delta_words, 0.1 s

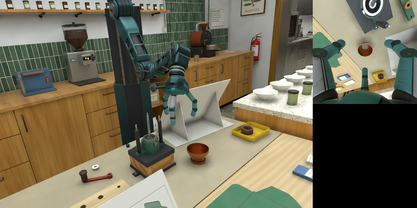R 59 307 757, -1 100 0, 35 0 94, 108, tips 0 -62 152, 54 31 153, -54 31 153. Base. Camera 1334, -3 32 95, 100 8 0

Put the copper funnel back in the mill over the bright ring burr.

R right 40 down 35 away 7 tipaway 0 open 1t500500500i500500500m500500500 B500500500
